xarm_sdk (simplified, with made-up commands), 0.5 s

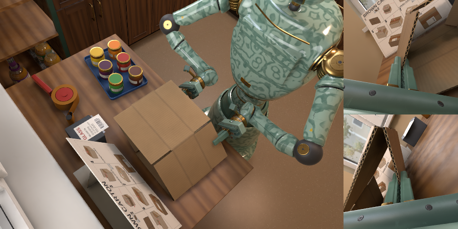R 484 -123 80, 100 1 -5, -3 -68 -73, 3. L 482 131 87, 100 2 -7, -4 -68 -73, 3. Base. Camera 977 321 1054, -38 -35 -86, -77 63 9
right.set_servo_cartesian([484.0, -123.1, 79.8, -94.1, -42.8, -86.4])
right.set_gripper_position(22)
left.set_servo_cartesian([482.0, 131.3, 87.3, -95.5, -42.5, -85.2])
left.set_gripper_position(21)
base.move(0.0, 0.0, 0.0)

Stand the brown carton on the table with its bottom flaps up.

right.set_servo_cartesian([530.0, -118.6, 228.6, -154.1, -51.2, -32.2])
right.set_gripper_position(0)
left.set_servo_cartesian([524.2, 140.2, 235.2, -154.3, -51.0, -31.5])
left.set_gripper_position(0)
base.move(0.1, 0.0, 0.0)
